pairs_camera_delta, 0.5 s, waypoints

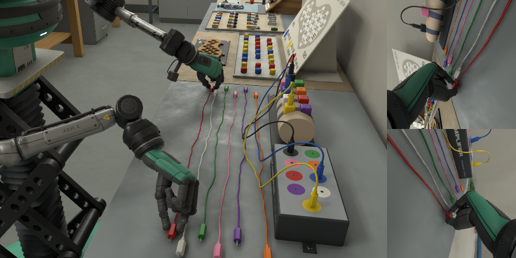R -37 173 696, -10 99 -10, 99 9 -13, 2, tips 15 35 125, 15 59 127, 6 44 75, -10 40 66, -21 39 59. L 62 -143 1256, 13 45 89, -97 -11 20, 1, tips 15 -35 125, 15 -59 127, 6 -44 74, -10 -40 66, -21 -39 59. Base. Camera 508, 1 -87 -49

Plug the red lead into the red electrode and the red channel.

R: position x=-15 y=-1 z=+3 rotation rx=+0.2 ry=-0.8 rz=+0.3 grip=-2 thumb thumb_x=+1 thumb_y=+8 thumb_z=-3 index index_x=+2 index_y=-12 index_z=-4 middle middle_x=+0 middle_y=+0 middle_z=-5 ring ring_x=+0 ring_y=+0 ring_z=-5 little little_x=+1 little_y=+1 little_z=-5 | L: position x=-15 y=-2 z=+1 rotation rx=+0.5 ry=-0.7 rz=+0.2 grip=-1 thumb thumb_x=+1 thumb_y=-8 thumb_z=-2 index index_x=+1 index_y=+9 index_z=-4 middle middle_x=+0 middle_y=+0 middle_z=-5 ring ring_x=+0 ring_y=+0 ring_z=-5 little little_x=+1 little_y=+0 little_z=-5 | base forward=+0 left=+0 turn_left=+0.0
